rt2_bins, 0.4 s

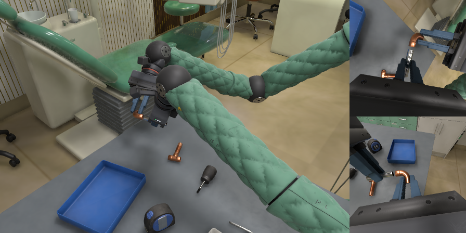R 934 -265 115, 49 68 -55, 87 -46 20, 14. L 883 -202 114, 18 -47 -87, -49 -81 33, 14. Camera 968 490 663, -16 -77 -61, -98 22 -2

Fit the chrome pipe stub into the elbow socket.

0 128 128 128 128 128 128 255 133 125 129 128 128 128 255
